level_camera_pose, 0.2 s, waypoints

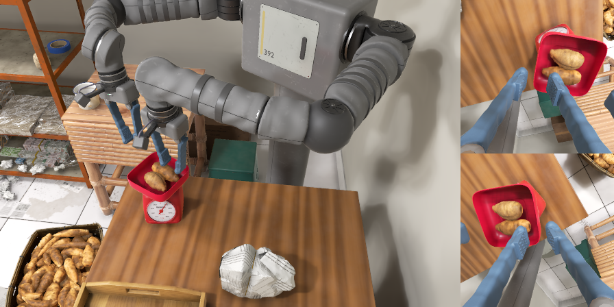R -254 655 750, 12 98 -15, -83 18 53, 26. L -140 653 659, 1 100 8, -84 -3 54, 29. Camera 883, 0 69 73, 100 0 0
R437664438512598485417518553026 L465663415501600508416497554029

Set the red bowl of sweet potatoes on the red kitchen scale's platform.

R436661438512598486417518553056 L465661415501600508416497554058
